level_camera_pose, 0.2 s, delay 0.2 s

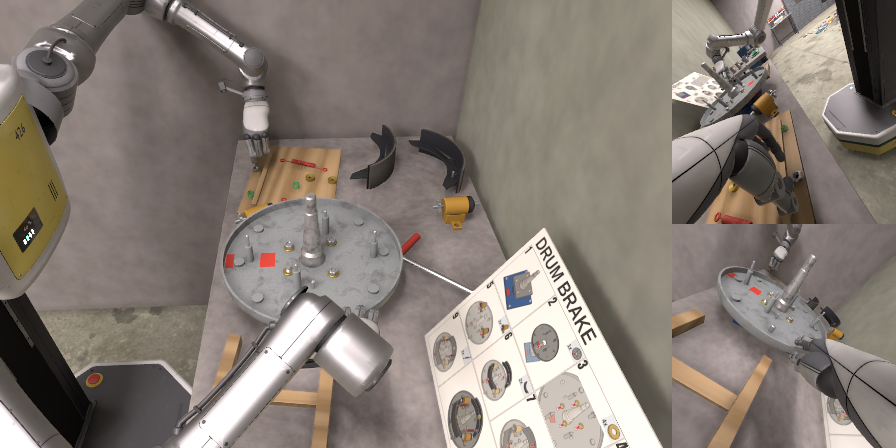R 23 725 471, 0 100 1, 12 -1 99, 39, tips 31 105 101, 29 155 105, 5 166 110, -19 156 105. L -217 754 1154, 0 100 0, -14 0 99, 13, tips 16 -30 122, 18 -72 124, 7 -47 80, -11 -43 71. Base. Camera 804, 0 65 76, 100 0 0
R506681368500600501512499599039t500500500i500500500m500500500r500500500 L446688538500600500486500599013t500500500i500500500m500500500r500500500 B500500500

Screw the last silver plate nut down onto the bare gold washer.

R506681368500600500512500599038m500499502r500500501 L446688538500600500486500599012m500500499r500499499
